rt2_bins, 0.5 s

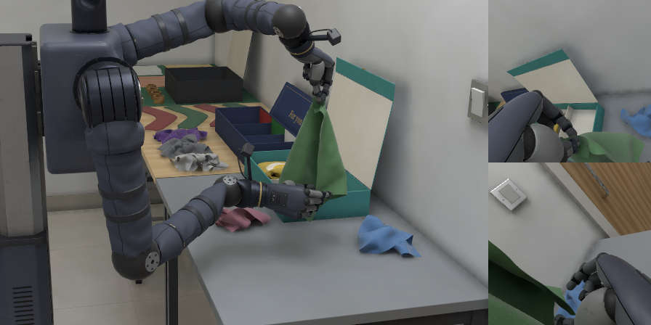R 566 -7 951, 88 45 -14, 46 -89 0, 23, tips 15 21 124, 15 73 125, 6 43 75, -10 40 66, -22 39 59. L 572 32 1167, 7 5 -100, -78 -61 -9, 0, tips 16 -42 123, 16 -54 124, 7 -45 63, -10 -43 56, -22 -42 51. Base. Camera -38 -1567 1556, 25 92 -31, 97 -25 2

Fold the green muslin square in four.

0 128 128 128 128 128 128 194 128 128 128 128 128 128 128 128 128 128 128 128 128 128 128 128 128 128 128 128 128 254 128 128 128 128 128 128 128 128 128 128 128 128 128 128 128 128 128 128
